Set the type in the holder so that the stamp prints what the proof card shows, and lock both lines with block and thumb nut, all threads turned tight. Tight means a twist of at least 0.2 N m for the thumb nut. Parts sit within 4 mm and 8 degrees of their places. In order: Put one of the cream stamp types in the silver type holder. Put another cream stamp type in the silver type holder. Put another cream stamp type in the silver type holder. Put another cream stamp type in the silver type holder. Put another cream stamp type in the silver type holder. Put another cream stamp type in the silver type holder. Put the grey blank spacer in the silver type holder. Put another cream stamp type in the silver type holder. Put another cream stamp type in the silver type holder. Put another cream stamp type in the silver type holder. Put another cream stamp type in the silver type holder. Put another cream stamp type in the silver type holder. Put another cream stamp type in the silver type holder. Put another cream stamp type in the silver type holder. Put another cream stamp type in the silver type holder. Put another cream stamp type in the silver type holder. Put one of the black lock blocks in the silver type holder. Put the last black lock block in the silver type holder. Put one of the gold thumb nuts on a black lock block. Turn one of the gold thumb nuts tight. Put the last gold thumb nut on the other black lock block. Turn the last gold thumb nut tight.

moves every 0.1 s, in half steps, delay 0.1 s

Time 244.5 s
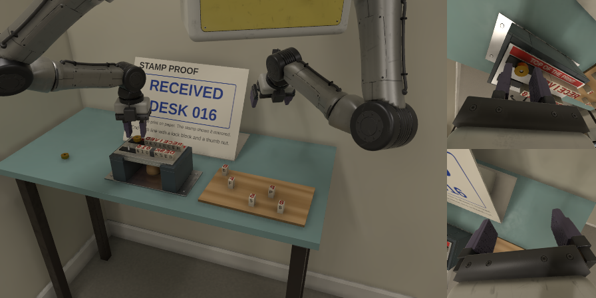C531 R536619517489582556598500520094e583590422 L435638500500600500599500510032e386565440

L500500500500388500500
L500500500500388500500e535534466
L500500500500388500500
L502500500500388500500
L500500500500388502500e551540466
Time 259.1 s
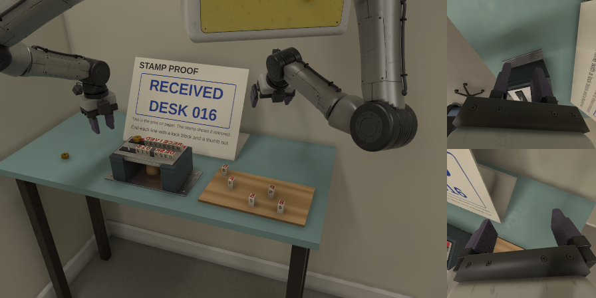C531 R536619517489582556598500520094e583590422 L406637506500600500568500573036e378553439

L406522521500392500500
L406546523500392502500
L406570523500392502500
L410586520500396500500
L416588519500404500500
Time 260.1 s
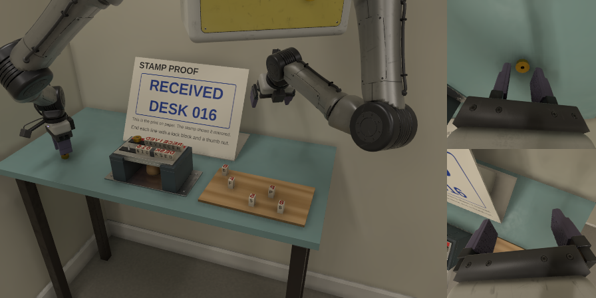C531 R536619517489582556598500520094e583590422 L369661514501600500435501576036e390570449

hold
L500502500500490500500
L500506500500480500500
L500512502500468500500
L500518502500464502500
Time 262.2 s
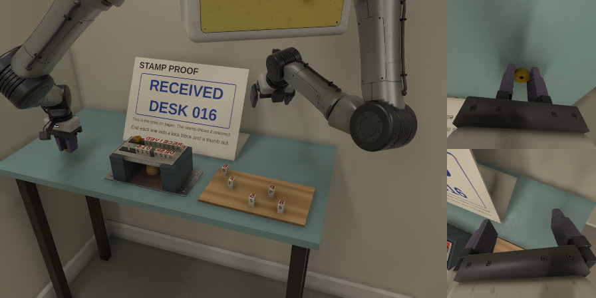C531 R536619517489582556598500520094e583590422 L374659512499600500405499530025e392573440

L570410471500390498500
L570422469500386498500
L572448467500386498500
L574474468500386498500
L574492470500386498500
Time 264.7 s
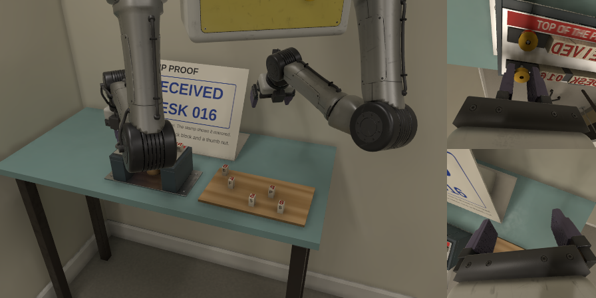C531 R536619517489582556598500520094e583590422 L431639488500600500594500466025e464597413

L500510500
L500508500
L500506500
L500504500
hold
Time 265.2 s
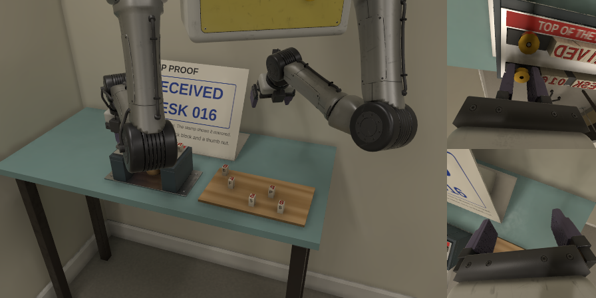C531 R536619517489582556598500520094e583590422 L431641488500600500594500466025e464597413

hold
L500500502500526500500
L500500502500554500500
L500500502500586500500e409486472
L500500502500606500500
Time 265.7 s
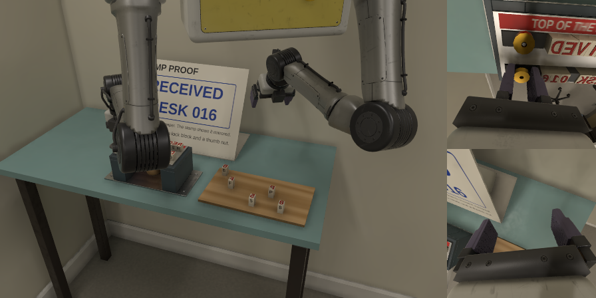C531 R536619517489582556598500520094e583590422 L431642487500600500587500450025e460596411

L500500502500618500500
L500500502500618500500e377466489
L500500502500618500500
L500500500500620500500
L500500500500620500500
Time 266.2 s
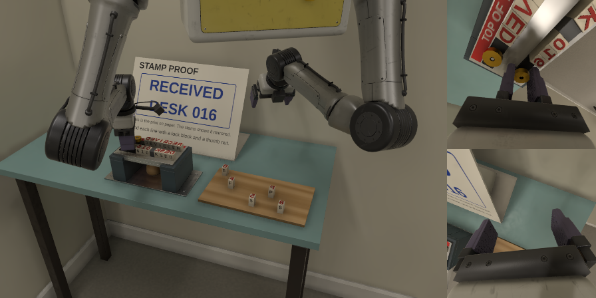C531 R536619517489582556598500520094e583590422 L431642488500600500505500400024e430589406

L500500500500618500500
L500500502500618500500
L500500502500618500500
L500500502500618500500
L500500502500618500500
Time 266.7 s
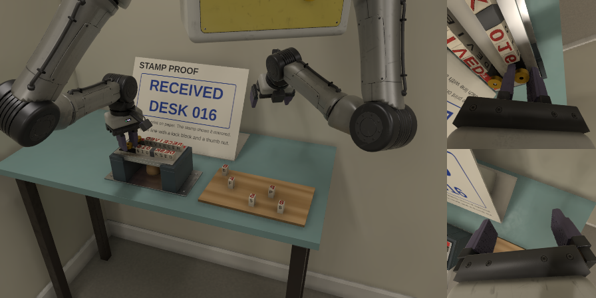C531 R536619517489582556598500520094e583590422 L431642488500600500415500447023e404577412

L500500502500618500500
L500500502500618500500
L500500502500618500500
L500500502500618500500
L500500502500620500500
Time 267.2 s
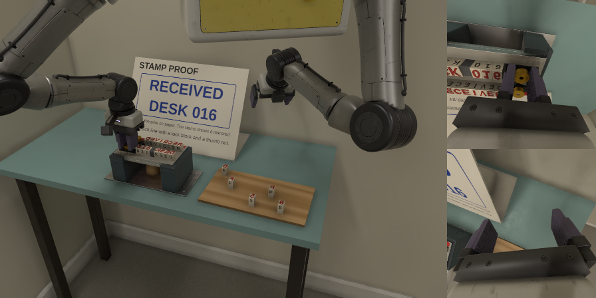C531 R536619517489582556598500520094e583590422 L431642487500600500407500538023e389566424

L500500502500620500500
L500500502500618500500
L500500502500618500500
L500500502500620500500
L500500500500620500500
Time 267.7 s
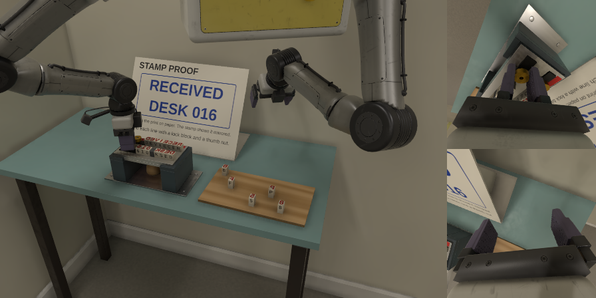C531 R536619517489582556598500520094e583590422 L431642488500600500487500599023e382560433

L500500500500618500500
L500500500500618500500
L500500500500618500500
L500500500500618500500
L500500500500620500500
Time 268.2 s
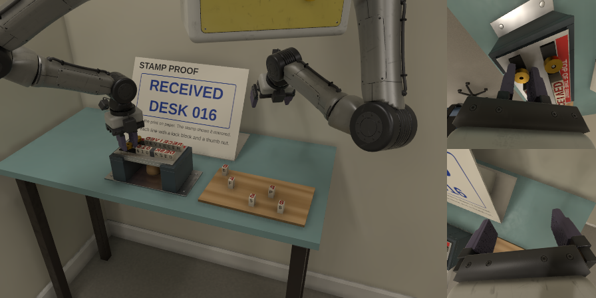C531 R536619517489582556598500520094e583590422 L431642488500600500586500551023e379555440

L500500500500616500500
L500500500500598500500
L500500500500574500500
L500500500500542500500
hold
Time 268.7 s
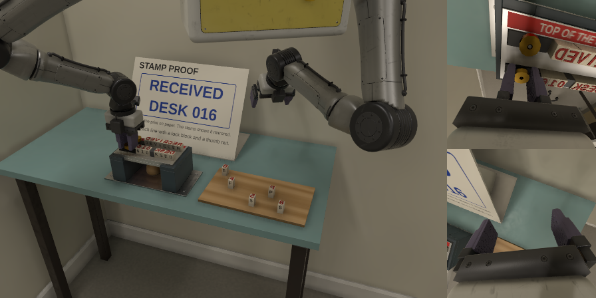C531 R536619517489582556598500520094e583590422 L431642488500600500593500464023e377552445

hold
hold
L500500500500500500510
L500500500500500500509
hold
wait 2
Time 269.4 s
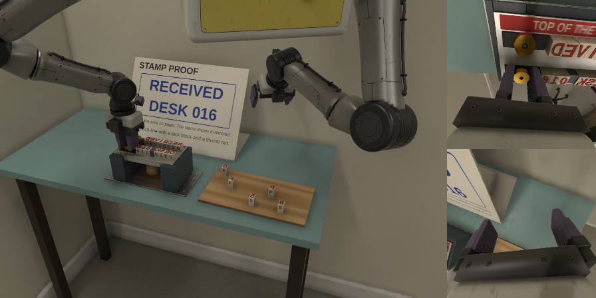C531 R536619517489582556598500520094e583590422 L431642488500600500590500457025e377552445

hold
L500494500
L500480500
L500476500500486500500
L498486500500462500500
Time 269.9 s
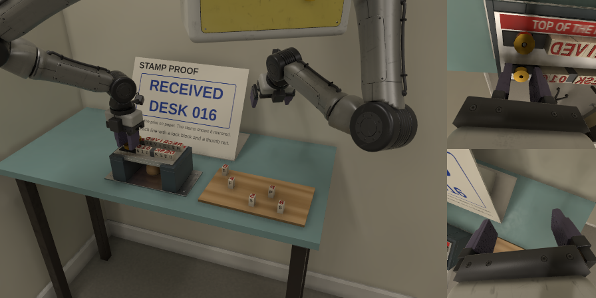C531 R536619517489582556598500520094e583590422 L431640488500600500590500457032e376551445

L500496500500432500500
L500500500500404500500
L500500500500388500500
L500500500500384500500
L500500500500382500500
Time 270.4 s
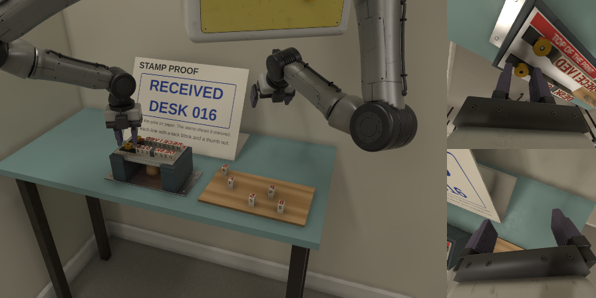C531 R536619517489582556598500520094e583590422 L431638488500600500598500520032e377552442

L500500500500384500500
L500500500500384502500
L500500500500384502500
L500500500500382500500e516522471
L500500500500382500500
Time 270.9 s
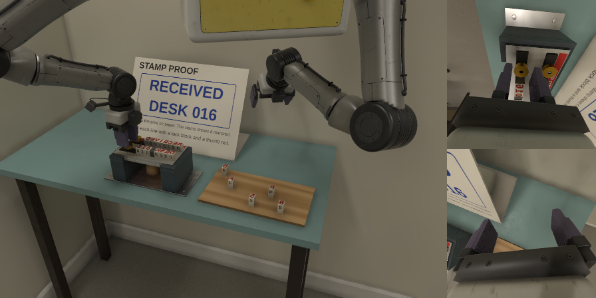C531 R536619517489582556598500520094e583590422 L431638488500600500532500595032e379555436

L502502500500382500500
L500500500500384500500
L500500500500382500500
L500500500500382500500
L500502500500382500500
